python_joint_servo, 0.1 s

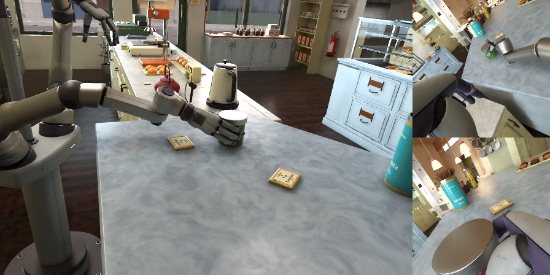R joints -8 60 53 -95 19 154, 881 -139 1051, 70 53 -48, 60 -80 -1, 84, tips 17 2 137, 27 103 139, 5 102 138, -16 100 134. L joints -65 0 91 -39 86 53, 310 84 1273, 0 0 -100, -99 13 0, 106, tips 17 12 136, 28 -115 137, 5 -116 138, -18 -116 134. Camera 903 -1116 1473, -10 90 -43, 99 14 6
right.servo_j([-0.148, 1.050, 0.921, -1.661, 0.328, 2.682])
right.gripper.move(0.084)
right.move_thumb(0.017, 0.002, 0.137)
right.move_index(0.027, 0.103, 0.139)
right.move_middle(0.005, 0.102, 0.138)
right.move_ring(-0.016, 0.100, 0.134)
left.servo_j([-1.142, -0.009, 1.584, -0.678, 1.501, 0.921])
left.gripper.move(0.106)
left.move_thumb(0.017, 0.012, 0.136)
left.move_index(0.028, -0.115, 0.137)
left.move_middle(0.005, -0.116, 0.138)
left.move_ring(-0.018, -0.116, 0.134)

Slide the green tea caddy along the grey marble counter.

right.servo_j([-0.156, 1.046, 0.897, -1.561, 0.318, 2.575])
right.gripper.move(0.067)
right.move_thumb(0.018, 0.032, 0.136)
right.move_index(0.026, 0.087, 0.139)
right.move_middle(0.005, 0.093, 0.137)
right.move_ring(-0.016, 0.099, 0.134)
